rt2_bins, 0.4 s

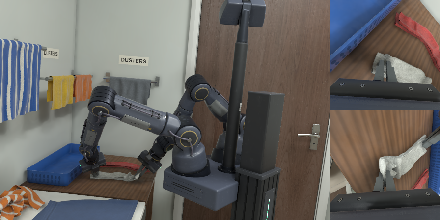R 373 145 26, 50 26 -83, 74 38 56, 4. L 521 288 22, 42 -48 -77, -35 -87 35, 6. Base. Camera -678 1130 552, 67 -73 -13, -73 -68 8

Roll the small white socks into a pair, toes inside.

0 127 127 127 132 119 128 255 129 129 128 128 128 128 236 128 128 128
